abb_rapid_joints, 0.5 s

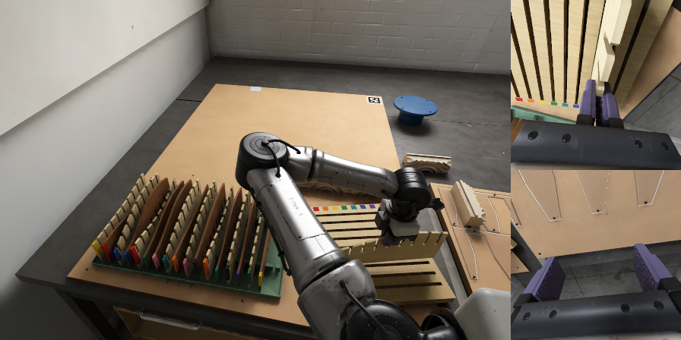R joints 87 77 -74 128 97 -100 52, 379 -360 220, 0 0 -100, 0 -100 0, 94. L joints 99 39 -103 129 -90 77 14, 388 117 143, 1 -5 -100, -97 -25 0, 6. Torso joints 243. Camera -130 357 756, 75 16 -64, 20 -98 -1
T_ROB_R: MoveAbsJ [86.7,76.6,-74.2,127.8,97.1,-100.4,51.8], vmax, fine, tool0;
T_ROB_R: g_MoveTo 94.0;
T_ROB_L: MoveAbsJ [99.0,38.7,-102.8,128.6,-89.7,77.4,13.6], vmax, fine, tool0;
T_ROB_L: g_MoveTo 5.8;
Set_torso [242.9];

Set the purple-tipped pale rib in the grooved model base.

T_ROB_R: MoveAbsJ [86.7,76.6,-74.2,127.7,97.1,-100.4,51.7], vmax, fine, tool0;
T_ROB_L: MoveAbsJ [96.8,39.4,-104.1,128.6,-92.6,76.2,13.5], vmax, fine, tool0;
T_ROB_L: g_MoveTo 0.0;
